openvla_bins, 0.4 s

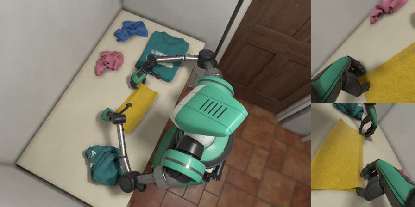R -105 -122 1506, -1 36 93, -84 51 -21, 33, tips 15 23 124, 21 70 125, 4 71 125, -13 71 121, -27 73 109. L -273 84 1421, -2 37 93, 79 58 -21, 27, tips 15 -26 124, 21 -68 125, 4 -68 125, -13 -68 122, -27 -70 110. Base. Camera 2187, 2 -35 -93

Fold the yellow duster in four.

138 113 129 127 129 128 108 128 125 128 128 131 128 128 131 128 128 131 128 128 131 128 128 120 104 128 137 152 86 128 131 128 128 125 128 128 126 128 128 126 128 128 125 128 128 128 128
